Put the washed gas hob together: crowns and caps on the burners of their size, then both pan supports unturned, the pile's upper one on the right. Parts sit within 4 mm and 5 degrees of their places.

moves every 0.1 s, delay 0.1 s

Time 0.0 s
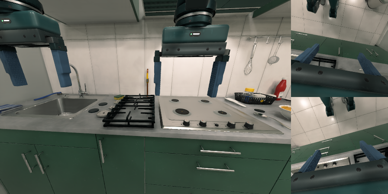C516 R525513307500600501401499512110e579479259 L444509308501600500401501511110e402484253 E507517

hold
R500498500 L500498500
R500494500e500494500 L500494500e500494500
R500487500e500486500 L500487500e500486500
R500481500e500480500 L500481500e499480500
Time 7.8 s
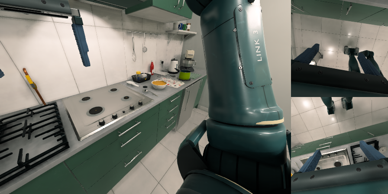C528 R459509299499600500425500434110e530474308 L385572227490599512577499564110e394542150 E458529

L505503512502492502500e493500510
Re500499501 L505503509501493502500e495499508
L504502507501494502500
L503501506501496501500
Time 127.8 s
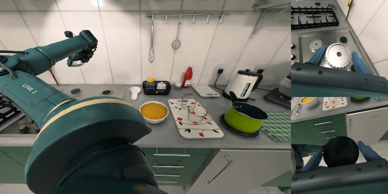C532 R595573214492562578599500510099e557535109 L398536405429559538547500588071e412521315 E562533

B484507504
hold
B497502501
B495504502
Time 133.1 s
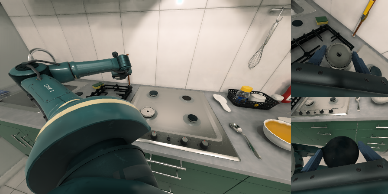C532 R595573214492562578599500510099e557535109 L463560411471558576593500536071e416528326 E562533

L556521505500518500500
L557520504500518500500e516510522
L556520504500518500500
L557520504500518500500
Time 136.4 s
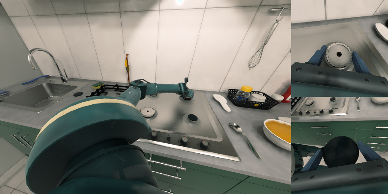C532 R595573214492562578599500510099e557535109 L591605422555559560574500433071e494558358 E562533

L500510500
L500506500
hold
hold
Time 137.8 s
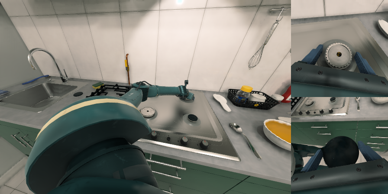C532 R595573214492562578599500510099e557535109 L591608422554559560574500433090e495559358 E562533

R503500505500503500500 L500491500
R508500510500506500500 L497483496
R513500517500510500500 L494474489499501501500
R517500523500514500500 L488471480498502502500
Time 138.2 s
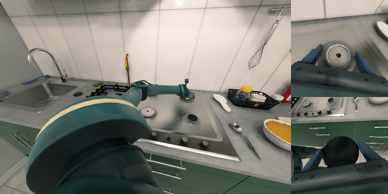C532 R597573216495562578600500506099e559536109 L591605421554559560574500433090e493557359 E562533

R520500527500517500500 L482472469496503503500
R522500529500518500500 L478476461496503504500
R522500529501518500500 L477479457496504504500
R523500529501518500500 L476482456495504504500
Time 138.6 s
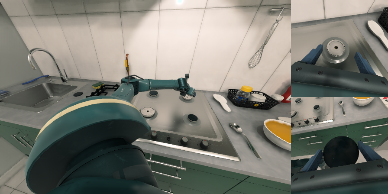C532 R606574228515562577598500480099e574541116 L583592407554564555571500430090e478551361 E562533

R522500529500518499500 L474484455495504505500
R523499528500519499500 L474487455496504505500
R523499528500519499500 L475488455496504504500
R523499528500519500500e536516541 L474489454495504504500
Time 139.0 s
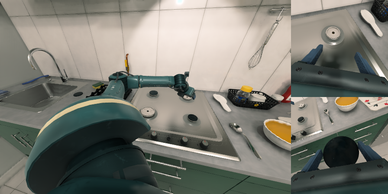C532 R614574239532562571591500459099e586547125 L573586391553569549567501426090e469547360 E562533

R522499528500518500500e532514542 L474489454495503505500e480489497
R523500527500518499500e529512547 L474488454496503505500
R522500527500518499500 L475488453496504505500
R521500526500517500500 L475490456496504505500
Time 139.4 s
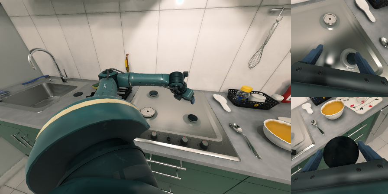C532 R625574252552562559575500434099e602555149 L561580369550576542563501422090e458543358 E562533

R519500523500516500500 L478490461496503504500
R515500518500513500500 L482492468496503503500
R509500512500508500500 L488495478
R504500506500504499500 L494497488
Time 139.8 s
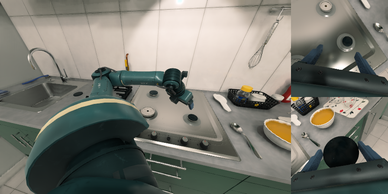C532 R632574261563562547559500420099e607557163 L552576354548580535559500419090e454542357 E562533

R501500502 L498499495499500501500
hold
hold
hold
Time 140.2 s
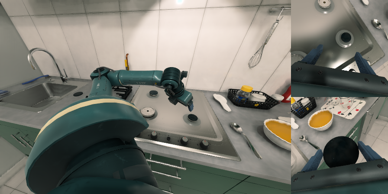C532 R632574262565561545558500418099e608557165 L551576352548581535559500419090e454542357 E562533

hold
R501499500
R501499499
hold
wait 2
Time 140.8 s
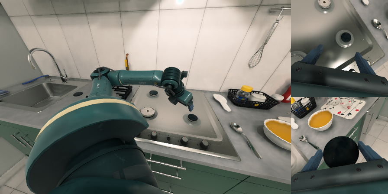C532 R633574261565561545558500418099e607557164 L551576352548581535559500419090e454542357 E562533

B499502504
B495507517
B489514535
B483521551
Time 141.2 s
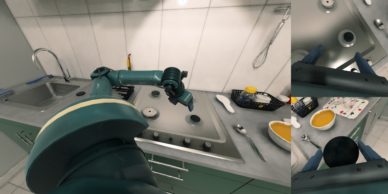C532 R633575262564562546558500418099e607557163 L551576352547581535559500419090e456542358 E562533

B479526561
R499499501500501500500 B478529566
B479527565
B481524558
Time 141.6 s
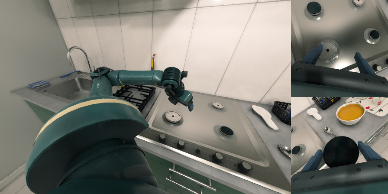C532 R633574262565562545557500418099e608557161 L551576352548581535559500419090e459542357 E562533

B485518545
B491512528
B497505512
B499505511
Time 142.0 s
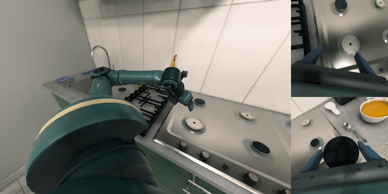C532 R633574262565562545557500418099e608557164 L551576352548581534559499419090e455541357 E562533

B497512523
B493521539
B491527551
B490531558
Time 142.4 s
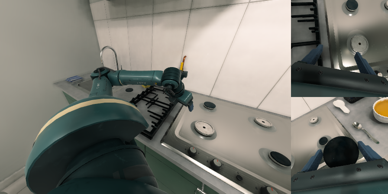C532 R633574262565562545557500418099e607557161 L551576352547581535559500419090e458542357 E562533

B489532561
B489531559
B490527552
B493522541
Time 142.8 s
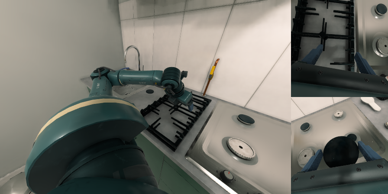C532 R633574262565562545557500418099e608557161 L551576352548581535559500419090e458541356 E562533

B496514528
B498506513
hold
hold
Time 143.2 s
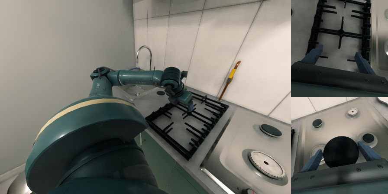C532 R633574262565562545557500418099e608557164 L551576352548581534559500419090e454541357 E562533

hold
hold
hold
hold
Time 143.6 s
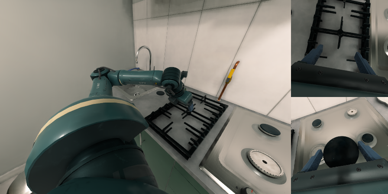C532 R633574262565562545557500418099e608557165 L551576352548581535559500419090e454542357 E562533

E498500
E483502
E454507
E421512
E397515
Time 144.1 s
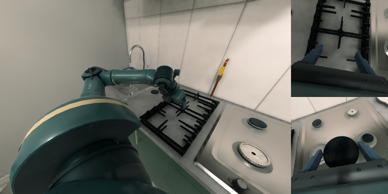C533 R629574274560562551565500424099e614557175 L539575357544581539567500425090e442541352 E556534

E391516
E408514
E440509
hold
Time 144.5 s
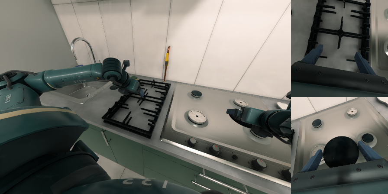C537 R597573326532562572592500460099e627556230 L480574360522581554593500462090e395540314 E530538

hold
hold
hold
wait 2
R498504499500499500500
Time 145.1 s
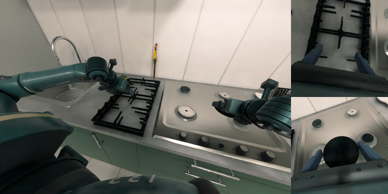C537 R593573330529562573593500464099e627556235 L475574359520581555594500466090e392540309 E528538

R496510498500497500500
R492521497500494500500
R489529496500491500500
R486534495500490500500
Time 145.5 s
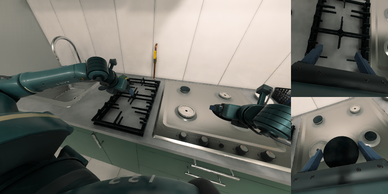C537 R591581329523562575596500471099e627559232 L475574359520581555594500466090e392540309 E528538

R487532495500491500500
R490524496500493500500
R494515498501495500500
R497506499
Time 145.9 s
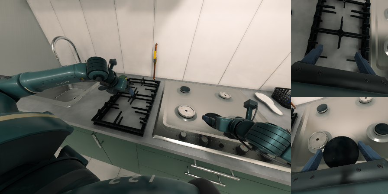C537 R586591328515561578598500482099e627564228 L475574359520581555594500466090e392540309 E528538

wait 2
R500500500
R500500501
R497501505
R493501510
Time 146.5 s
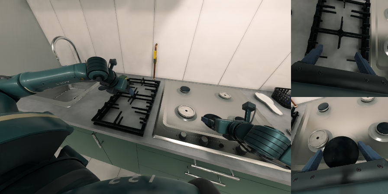C537 R586592328514561578598500482099e626565229 L475574360520581555594500466090e392540309 E528538

R487503520e491503524
R480505529e486504534
R475507536
R473507540
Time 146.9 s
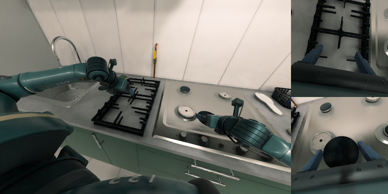C537 R581593336514561578598500482099e623566237 L475574360520581555594500466090e392540310 E528538

R473507540
R474507537500500501500
R480508528
R488509518
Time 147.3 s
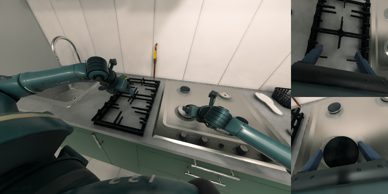C537 R569597353514562577598500482099e610570256 L475574359520581555594500466090e392540309 E528538

R494510509
R497511504
R498511501
R500509500
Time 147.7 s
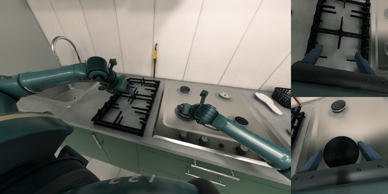C537 R566602357514562578598500482099e607572257 L475574359520581555594500466090e392540309 E528538

R500505500
hold
hold
R501503500499500500510
